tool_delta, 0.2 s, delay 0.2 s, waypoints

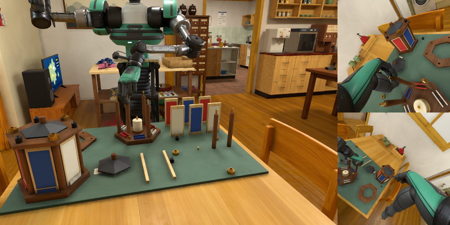R -488 -90 973, 1 100 0, 38 -1 -93, 96, tips 15 -12 123, 21 106 124, 4 106 125, -13 107 122, -28 104 102. L -172 258 876, 1 100 0, 29 -1 96, 9, tips 17 -38 125, 22 -62 124, 4 -61 123, -10 -40 66, -21 -39 60. Base. Camera 468, 0 34 94, 100 0 0

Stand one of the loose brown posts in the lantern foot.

R501500500500500501500 L500501507501501501491t499483494i499508498m501508496r500500500l500500500 B500501500
